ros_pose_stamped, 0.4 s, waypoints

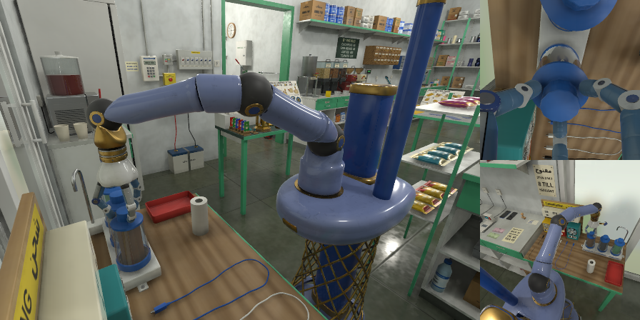R 639 -157 201, -1 0 -100, -94 35 1, 50, tips 0 -32 147, 29 16 146, -29 16 147. Base. Camera 696 449 559, -53 -77 -37, -83 56 1
pose: {position: {x: 0.6386, y: -0.1569, z: 0.2013}, orientation: {x: 0.571, y: -0.821, z: -0.003, w: 0.001}}
gripper: {position: 0.0497}
thumb: {thumb_x: 0.0000, thumb_y: -0.0323, thumb_z: 0.1467}
index: {index_x: 0.0289, index_y: 0.0163, index_z: 0.1463}
middle: {middle_x: -0.0286, middle_y: 0.0165, middle_z: 0.1465}
base: {forward: 0.0000, left: 0.0000, turn_left: 0.000}

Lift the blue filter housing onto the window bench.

pose: {position: {x: 0.6389, y: -0.1562, z: 0.2014}, orientation: {x: 0.591, y: -0.807, z: -0.002, w: 0.002}}
gripper: {position: 0.0241}
thumb: {thumb_x: 0.0000, thumb_y: -0.0152, thumb_z: 0.1411}
index: {index_x: 0.0105, index_y: 0.0058, index_z: 0.1390}
middle: {middle_x: -0.0101, middle_y: 0.0055, middle_z: 0.1392}
